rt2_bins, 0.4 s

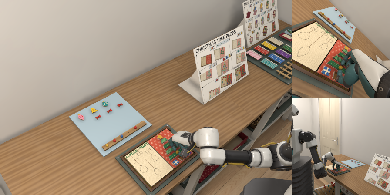R 324 -363 26, -3 3 -100, 71 -71 -4, 9, tips 17 29 108, 18 61 108, 6 45 62, -10 42 56, -22 42 51. Base. Camera 502 309 1008, -1 -71 -71, -99 -7 9

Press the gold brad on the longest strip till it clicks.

0 129 128 130 128 128 128 231 128 130 127 127 129 128 128 128 135 128 127 133 128 127 131 128 128 128
